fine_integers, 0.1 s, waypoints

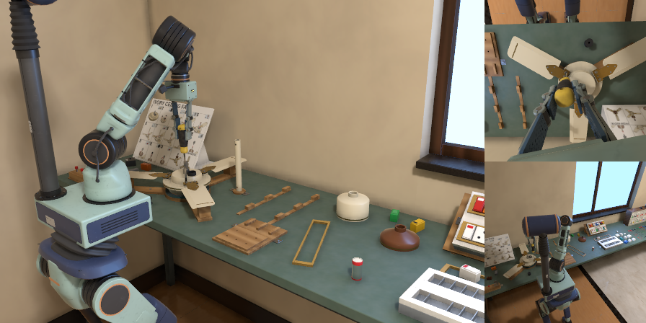R 405 99 258, -3 -1 -100, -25 97 -1, 31. Base. Camera -651 -1167 689, 69 65 -31, 67 -74 -3
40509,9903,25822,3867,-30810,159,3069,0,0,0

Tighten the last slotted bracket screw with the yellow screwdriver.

40509,9903,25822,-3700,-30817,18,2177,0,0,0
